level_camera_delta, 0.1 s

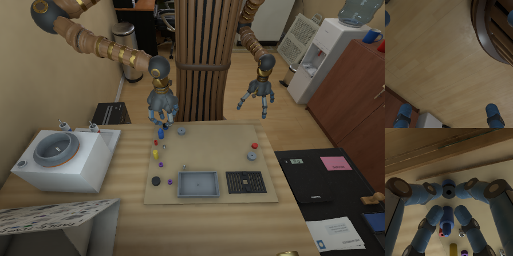R -109 642 594, 0 100 0, 55 0 -84, 32, tips 0 -26 179, 25 0 179, 0 25 179, -26 0 179. L 422 740 841, 11 99 0, -97 10 -22, 195, tips 0 110 179, 110 0 179, 0 -110 179, -110 0 179. Base. Camera 1492, 3 76 65, 100 -4 0

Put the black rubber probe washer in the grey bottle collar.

R500509500500500500505t500498500i503500500m500503500r498500500 L500500500 B500500500
